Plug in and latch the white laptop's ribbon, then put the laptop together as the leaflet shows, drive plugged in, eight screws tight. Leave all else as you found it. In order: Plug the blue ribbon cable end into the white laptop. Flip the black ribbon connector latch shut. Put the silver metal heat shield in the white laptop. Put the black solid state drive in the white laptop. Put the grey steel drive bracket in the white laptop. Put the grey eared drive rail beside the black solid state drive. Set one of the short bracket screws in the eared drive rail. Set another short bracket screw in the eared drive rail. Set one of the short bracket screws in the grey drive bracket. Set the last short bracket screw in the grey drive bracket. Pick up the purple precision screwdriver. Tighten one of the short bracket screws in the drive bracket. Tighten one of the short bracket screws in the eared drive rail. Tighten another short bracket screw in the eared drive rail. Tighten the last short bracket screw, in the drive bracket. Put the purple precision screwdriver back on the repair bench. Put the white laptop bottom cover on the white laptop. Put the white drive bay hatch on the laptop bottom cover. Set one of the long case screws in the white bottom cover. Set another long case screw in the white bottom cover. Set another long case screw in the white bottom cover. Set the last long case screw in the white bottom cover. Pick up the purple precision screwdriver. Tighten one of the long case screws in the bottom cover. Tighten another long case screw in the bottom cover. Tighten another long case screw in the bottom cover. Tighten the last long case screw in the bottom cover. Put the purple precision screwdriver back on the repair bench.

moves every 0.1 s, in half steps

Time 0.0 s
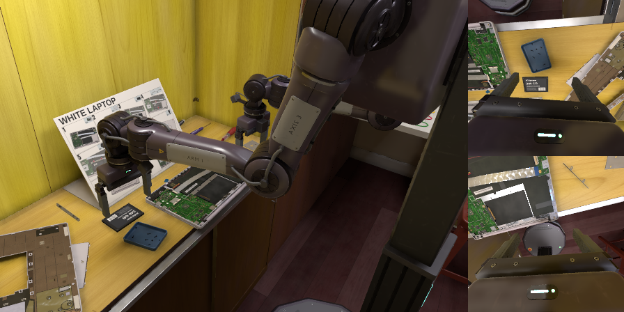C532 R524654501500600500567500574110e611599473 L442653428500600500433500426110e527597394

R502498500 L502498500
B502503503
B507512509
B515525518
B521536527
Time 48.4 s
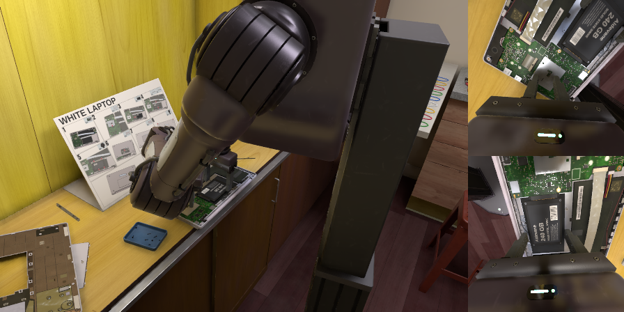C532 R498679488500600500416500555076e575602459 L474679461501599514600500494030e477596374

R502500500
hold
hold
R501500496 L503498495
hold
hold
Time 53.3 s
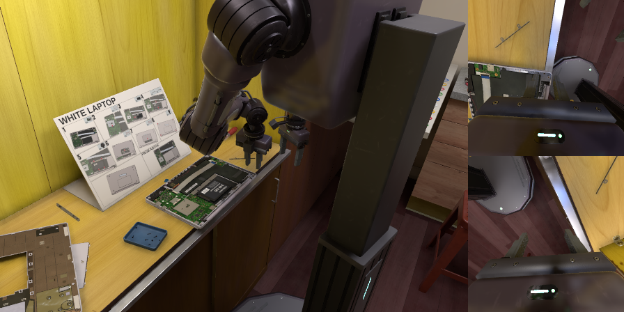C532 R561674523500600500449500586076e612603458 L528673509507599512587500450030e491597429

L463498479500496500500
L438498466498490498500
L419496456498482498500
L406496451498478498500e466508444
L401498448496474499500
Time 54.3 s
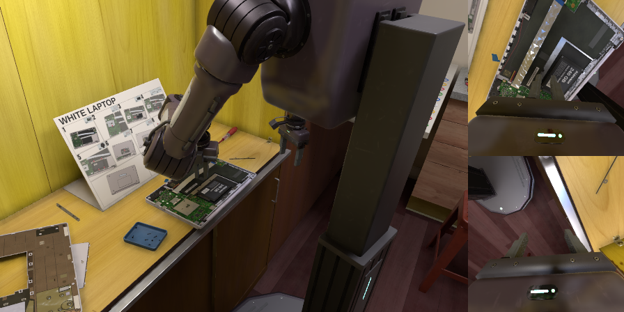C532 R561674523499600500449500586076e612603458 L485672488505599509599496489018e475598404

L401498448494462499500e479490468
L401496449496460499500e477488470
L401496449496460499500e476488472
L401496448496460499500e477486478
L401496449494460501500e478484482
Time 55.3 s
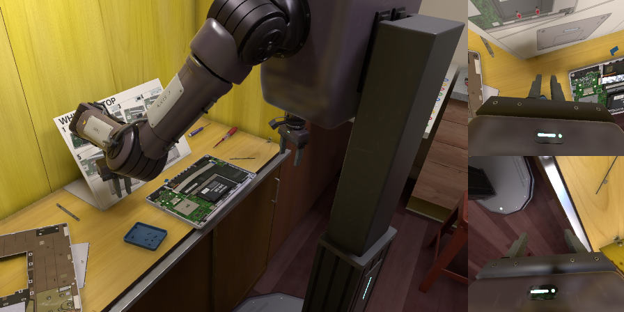C532 R561674523500600500449500586076e612603458 L427671459502600502579497561018e462590393

L403496449497468503500
L404496451498472502500
L408496452498476500500
L419502458498480500500
L436510467498484502500
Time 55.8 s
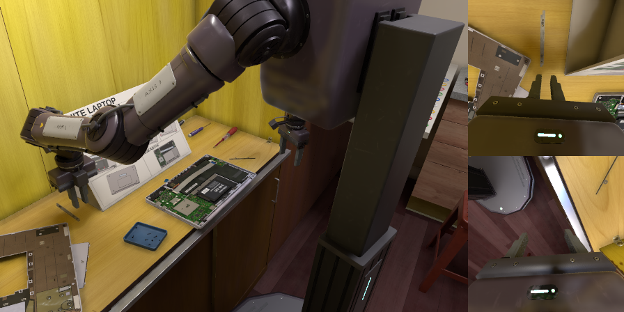C532 R561674523500600500449500586076e612603458 L403671447501600501562499578018e453582396

L463518481
L488520492498496502500
L500514500
hold
hold
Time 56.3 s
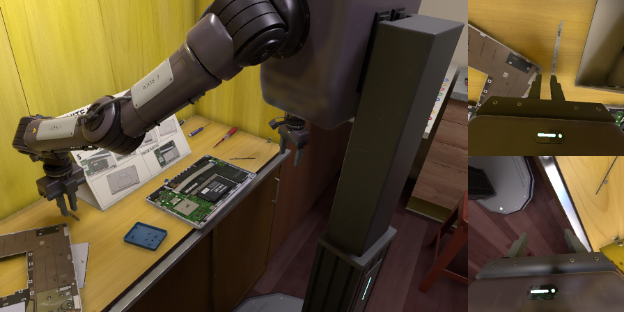C532 R561674523500600500449500586076e612603458 L395675444500600500557500582018e452581399

hold
hold
hold
L506496499
L506496501
hold
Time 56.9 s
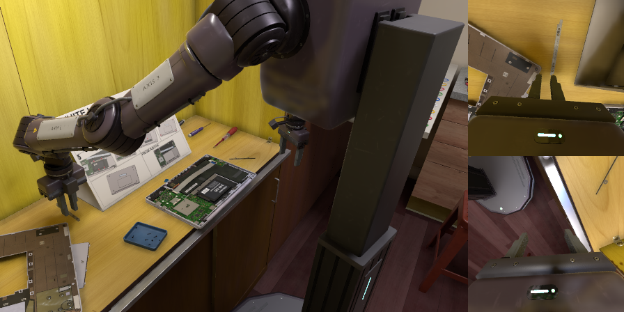C532 R561674523500600500449500586076e612603458 L396675444500600500557501582018e452581399

hold
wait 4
L504498509
L506500519500502500500
L507502521500504500500
L505504515
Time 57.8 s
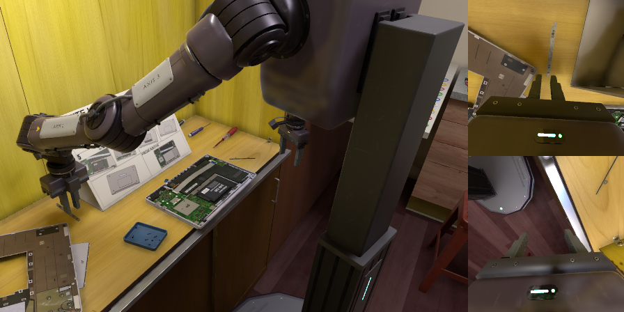C532 R561674523500600500449500586076e612603458 L396676447500600500558500581018e452580402

hold
L502498502
hold
hold
L504498499
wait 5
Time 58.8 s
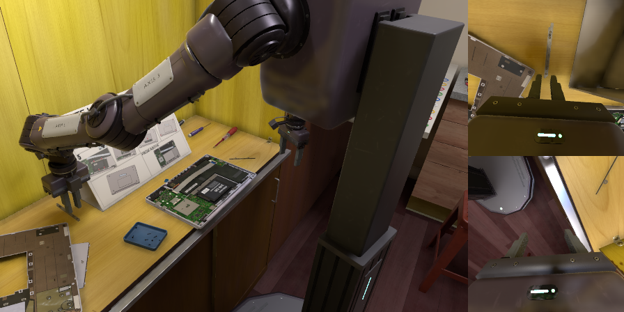C532 R561674523500600500449500586076e612603458 L396676448500600500558500581018e452580402

L504512499
L504526499
L502532500
L502530500
L504524499
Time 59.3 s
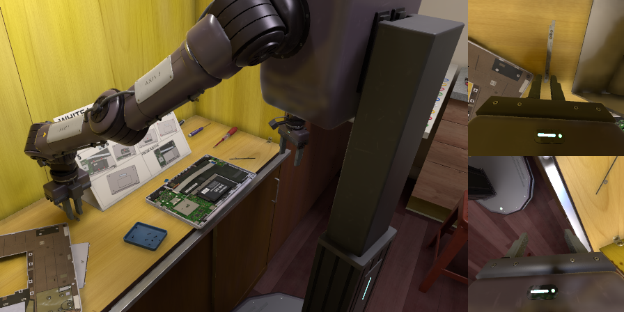C532 R561674523500600500449500586076e612603458 L397683448500600500558500581018e453580407

L502512500
L502504498
hold
hold
L504500499500502500497
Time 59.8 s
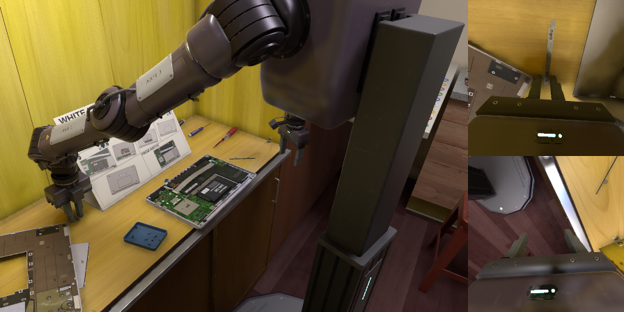C532 R561674523500600500449500586076e612603458 L396685448500600500559500581018e453580409

hold
L504500499500500500500
hold
L503500497500500500497
hold
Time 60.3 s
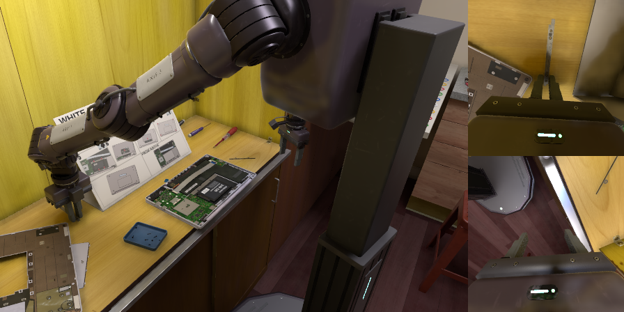C532 R561674523500600500449500586076e612603458 L396685448500600500559500581012e453579410

L503500497500500500497
hold
L504500499500500500497
hold
hold
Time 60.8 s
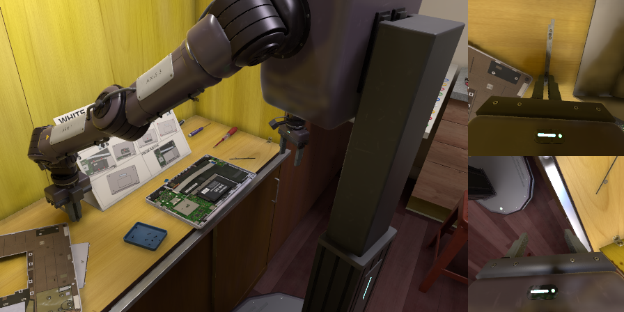C532 R561674523500600500449500586076e612603458 L396685448500600500559500581008e453579410

L504482499
L508462500500498500500
L530444508500490500500e513524444
L557440517500480500500e525534444
L581460524500470500500
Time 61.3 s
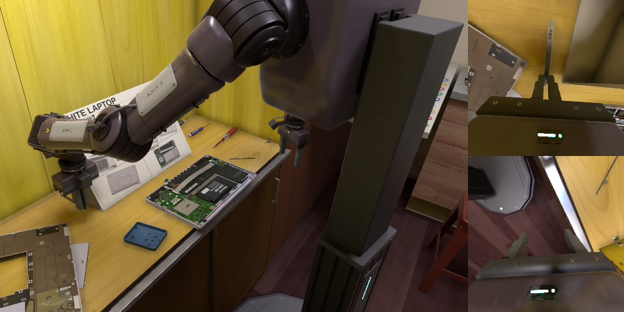C532 R561674522500600500449500586076e612603458 L402675450500600500553500585008e455584399

L601482532500462500500
L609496534500458500500
L608498534500454500500
L608500536502450498500
L608500536500448498497e568540512
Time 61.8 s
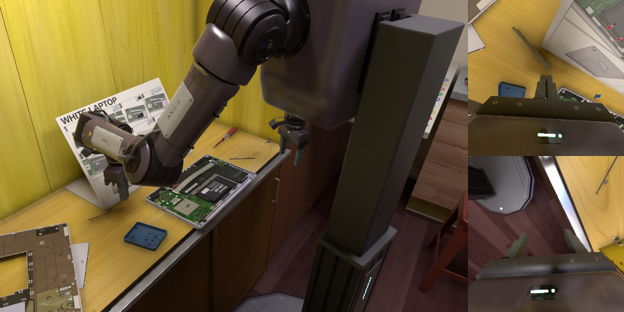C532 R561674523500600500449500586076e612603458 L433673460500600500510500600001e469596393

L581500526500460500500e558530512
L537500512500482500500
L508500500
hold
hold
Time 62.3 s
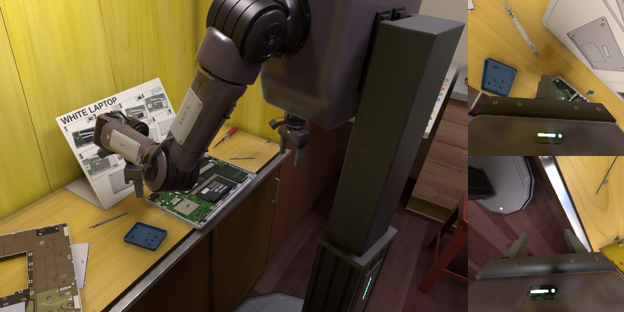C532 R561674523500600500449500586076e613603459 L441673462500600500497500600000e477600395

hold
L490498490500492500514
L475498481500480500500
L468500474500456500500
L466502475500436500500
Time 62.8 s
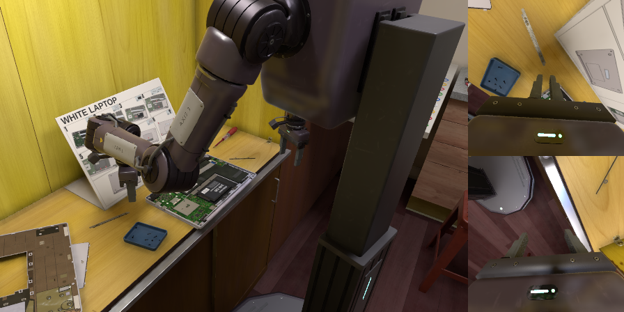C532 R561674523500600500449500586076e613603459 L436673459500600500479500598014e477600394

L468504476500432500500
L473506477500440500500
L480510484500460502500
L488512492500480502500
L497508495500492500500
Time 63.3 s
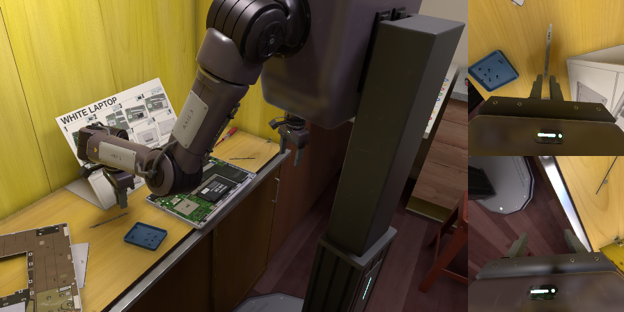C532 R561674523500600500449500586076e613603459 L429676454500600500438500578014e479601393

hold
L502498500
hold
hold
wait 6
L502512500
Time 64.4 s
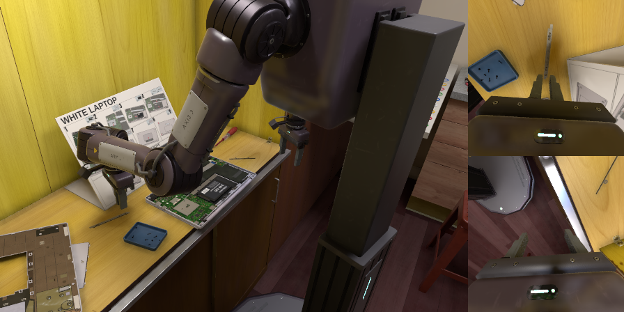C532 R561674523500600500449500586076e613603459 L429677454500600500438500578014e479601393

L502526502
L502532500500500502500
L502530500
L502524500
L502514500
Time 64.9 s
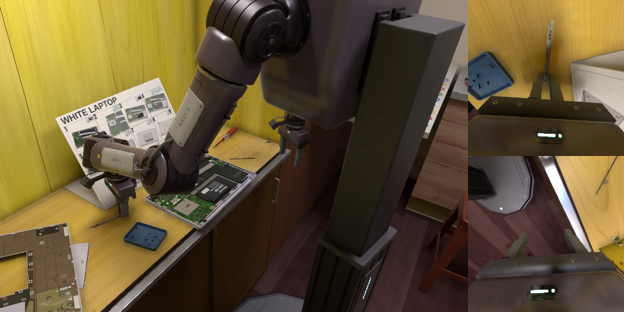C532 R561674523500600500449500586076e613603459 L429685454500600500438500578014e477600392

L502506500
hold
L502500500500502500497
hold
L502500500500500500500
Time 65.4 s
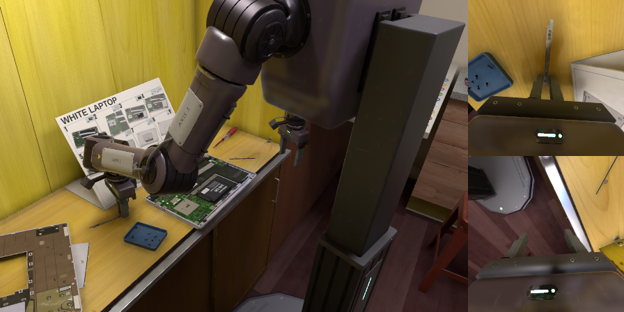C532 R561674523500600500449500586076e613603459 L429685455500600500438500579014e477600392

hold
L500500500500500500497
L502500500500500500500
L502500500
hold
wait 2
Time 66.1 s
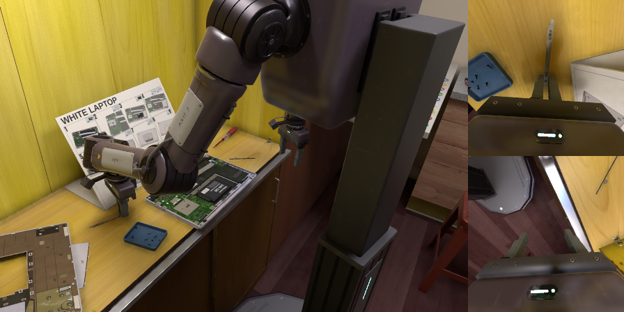C532 R561674523500600500449500586076e613603459 L429685455500600500438500579009e477600392

L502484498
L506466501e513506503
L519448512500498500500e525512513
L536442525500494500500
L558458541500492500500
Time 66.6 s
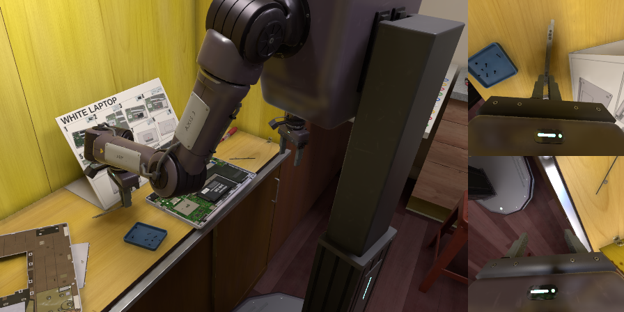C532 R561674522500600500449500586076e613603459 L433676457500600500437500577009e482602395

L575480554500490500500
L582494558500488500500
L584498558500488500500
L584500558500486500500
L582500558500486500500
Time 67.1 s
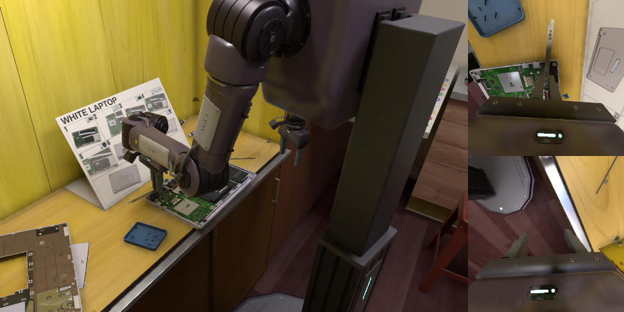C532 R561674523500600500449500586076e613603459 L455673473500600500428500570009e493605401

L584500558500486500500
L584500558500486500500
L582500558500486500500
L582500558502488500500
L580500557502490500500
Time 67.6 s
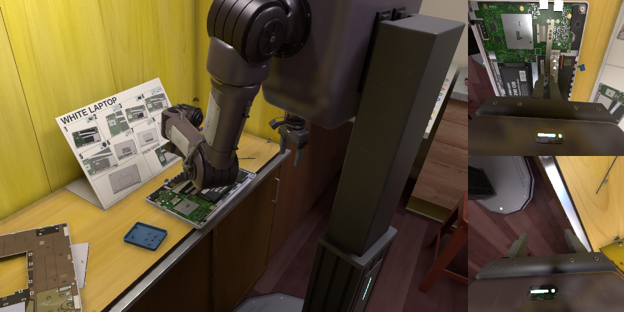C532 R561674523500600500449500586076e613603459 L475674487499600500420500561009e497605407

L574500552500490500500
L564506544500492500500
L548514535
L528518518502498500500
L511518506
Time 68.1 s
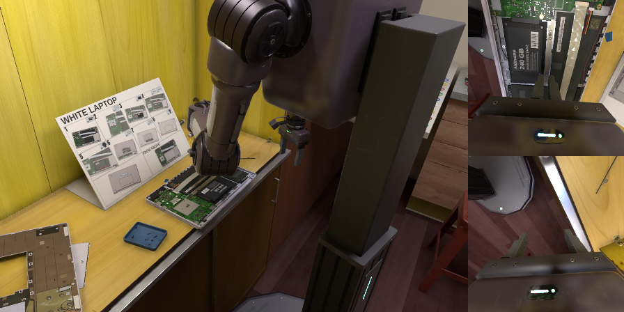C532 R561674523499600500449500586076e613603459 L493676500499600500416500555009e498604415

hold
L500502498
hold
hold
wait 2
L497500497
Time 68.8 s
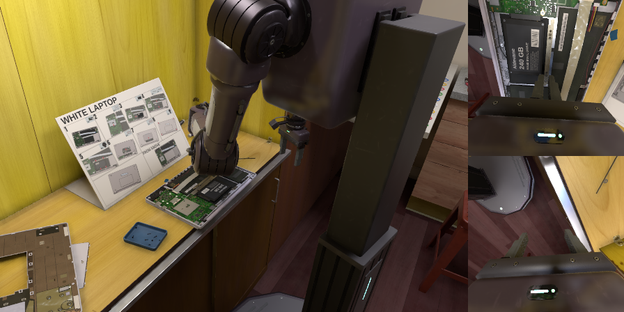C532 R561674523499600500449500586076e613603459 L493678500499600500416500555009e497604415

L497500495
hold
hold
L500498498
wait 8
L500504498503500495500
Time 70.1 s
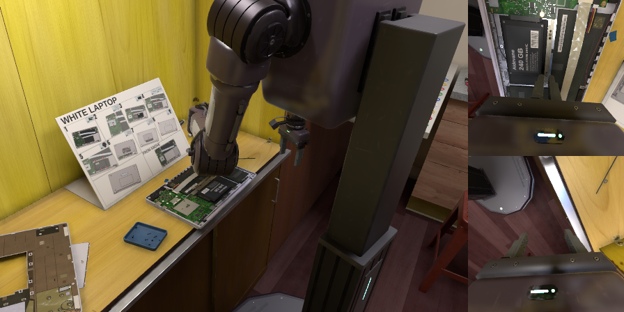C532 R561674523499600500449500586076e613603459 L493678500500600500416500555009e497604415

L500508498507500492500
L499508496505500493500
L500506498503500495500
L502506498
L502506498
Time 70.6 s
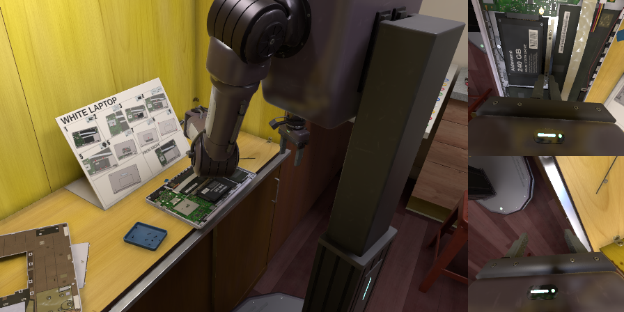C532 R561674523499600500449500586076e613603459 L493681500505600504416502555009e498604414

hold
hold
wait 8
L500500498500498500500
hold
hold
